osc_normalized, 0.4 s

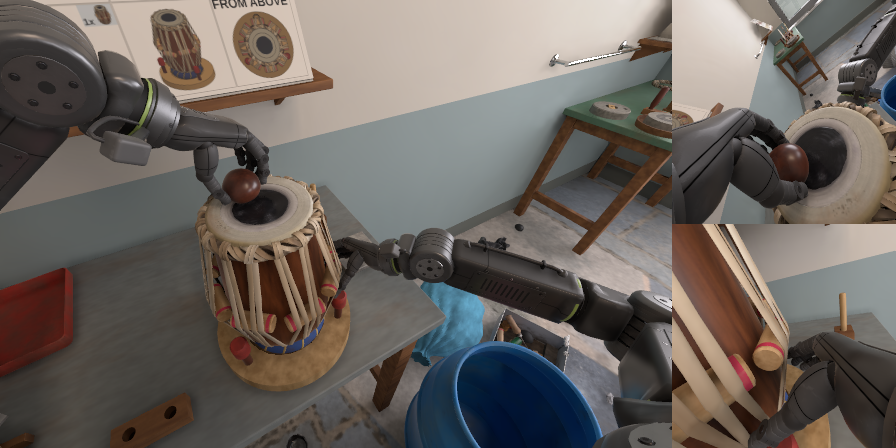R 465 -84 848, -11 81 -57, 99 14 1, 81, tips 13 -11 103, 18 89 104, 3 90 105, -10 90 102, -24 88 85. L 463 24 1071, 7 -12 -99, -50 86 -13, 42, tips 12 -12 104, 17 -65 105, 4 -67 105, -11 -62 102, -23 -63 92. Base. Head -14 43. Camera 132 -20 1290, 71 -18 -68, -24 -97 0

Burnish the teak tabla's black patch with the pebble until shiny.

[0.001, -0.004, -0.001, 0.000, 0.000, 0.000, -1.00, 0.000, 0.000, 0.000, 0.000, 0.000, 0.000, 0.000, 0.000, 0.000, 0.000, 0.000, 0.000, 0.000, 0.000, 0.000, -0.086, 0.147, -0.001, 0.000, 0.000, 0.000, 0.33, 0.000, 0.000, 0.000, 0.000, 0.000, 0.000, 0.000, 0.000, 0.000, 0.000, 0.000, 0.000, 0.000, 0.000, 0.000, 0.000, 0.000, 0.000, 0.000, 0.000]
